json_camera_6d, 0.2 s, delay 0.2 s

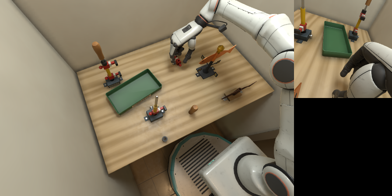R 179 -204 766, 3 63 78, -98 15 -8, 22, tips 21 35 177, 22 97 178, 9 61 105, -14 57 94, -31 56 84. Base. Camera 711, -1 -39 -92
{"arm": {"position": [0.179, -0.204, 0.766], "rotation": [0.171, 0.763, -0.623, -0.985, 0.154, -0.082], "gripper": 0.022, "thumb": [0.021, 0.035, 0.177], "index": [0.022, 0.097, 0.178], "middle": [0.009, 0.061, 0.105], "ring": [-0.014, 0.057, 0.094], "little": [-0.031, 0.056, 0.084]}, "base": [0.000, 0.000, 0.000]}

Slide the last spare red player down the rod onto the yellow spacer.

{"arm": {"position": [0.209, -0.253, 0.800], "rotation": [0.365, 0.779, -0.509, -0.928, 0.347, -0.134], "gripper": 0.022, "thumb": [0.021, 0.035, 0.177], "index": [0.022, 0.097, 0.178], "middle": [0.009, 0.062, 0.105], "ring": [-0.014, 0.057, 0.093], "little": [-0.030, 0.056, 0.084]}, "base": [0.000, 0.000, 0.000]}
